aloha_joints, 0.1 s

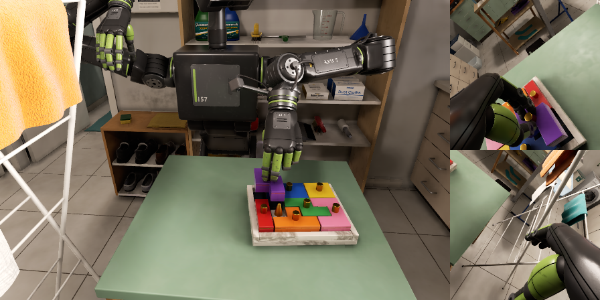R joints 140 63 -72 129 -66 109 -110, 269 -225 282, 0 0 -100, 100 1 0, 96, tips 15 -12 123, 21 106 124, 4 106 125, -13 107 122, -28 104 102. L joints 116 47 -105 108 75 -69 65, 523 175 98, -1 -3 -100, -100 1 1, 6, tips 15 -31 124, 24 -54 126, 7 -52 125, -10 -42 58, -22 -41 52. Torso joints 294. Base. Camera 1072 142 446, -88 -10 -47, -11 99 -2
[2.016, 0.819, -1.841, 1.890, 1.314, -1.200, 1.139, 0.07, 0.015, -0.031, 0.124, 0.024, -0.054, 0.126, 0.007, -0.052, 0.125, -0.010, -0.042, 0.058, -0.022, -0.041, 0.052, 2.444, 1.103, -1.252, 2.243, -1.145, 1.894, -1.918, 1.00, 0.015, -0.012, 0.123, 0.021, 0.106, 0.124, 0.004, 0.106, 0.125, -0.013, 0.107, 0.122, -0.028, 0.104, 0.102, 0.294, 0.000, 0.000, 0.000]

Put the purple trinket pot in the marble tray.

[2.000, 0.819, -1.846, 1.898, 1.293, -1.191, 1.152, 0.00, 0.017, -0.039, 0.122, 0.023, -0.048, 0.124, 0.006, -0.049, 0.124, -0.010, -0.042, 0.057, -0.022, -0.041, 0.052, 2.445, 1.103, -1.252, 2.243, -1.145, 1.894, -1.918, 1.00, 0.015, -0.012, 0.123, 0.021, 0.106, 0.124, 0.004, 0.106, 0.125, -0.013, 0.107, 0.122, -0.028, 0.104, 0.102, 0.295, 0.000, 0.000, 0.000]
